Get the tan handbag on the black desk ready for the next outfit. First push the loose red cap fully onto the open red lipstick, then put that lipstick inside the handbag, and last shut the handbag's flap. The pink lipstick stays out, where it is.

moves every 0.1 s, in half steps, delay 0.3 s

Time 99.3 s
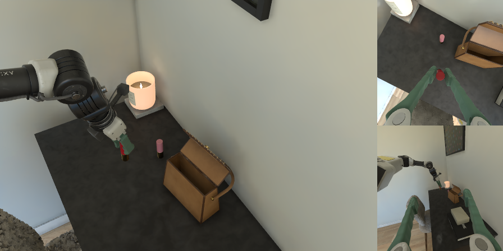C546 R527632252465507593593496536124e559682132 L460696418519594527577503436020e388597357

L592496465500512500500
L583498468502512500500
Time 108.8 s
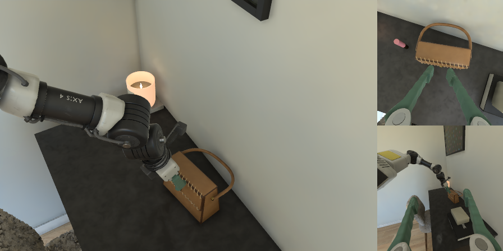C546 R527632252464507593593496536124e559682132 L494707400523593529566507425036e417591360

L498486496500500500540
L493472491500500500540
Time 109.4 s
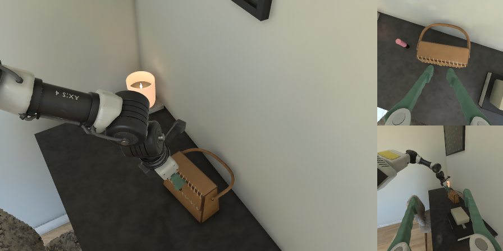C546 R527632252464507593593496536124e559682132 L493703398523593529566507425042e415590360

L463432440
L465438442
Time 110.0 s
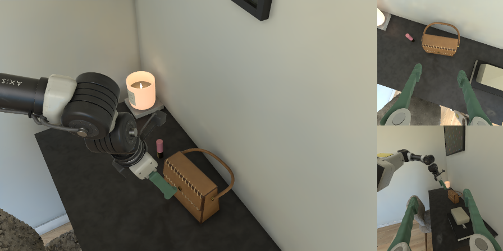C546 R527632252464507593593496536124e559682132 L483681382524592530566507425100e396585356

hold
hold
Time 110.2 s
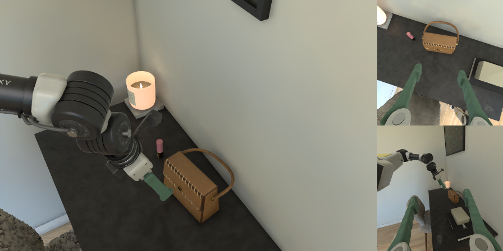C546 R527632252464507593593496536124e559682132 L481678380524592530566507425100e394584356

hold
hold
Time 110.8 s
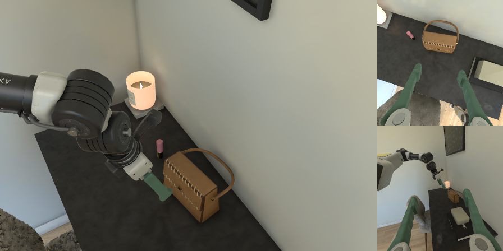C546 R527632252464507593593496536124e559682132 L481678380523593529566507425100e394584356

hold
hold
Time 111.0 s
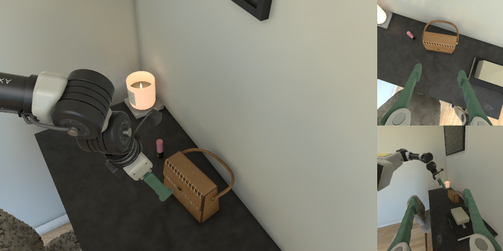C546 R527632252464507593593496536124e559682132 L481678380523593529566507425100e394584356

hold
hold
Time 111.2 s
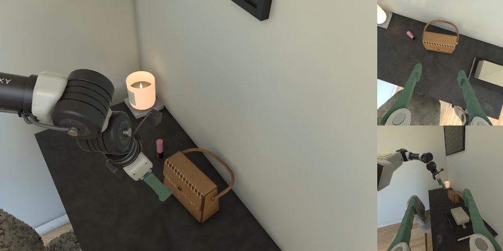C546 R527632252464507593593496536124e559682132 L481678380523593529566507425100e394584356

done
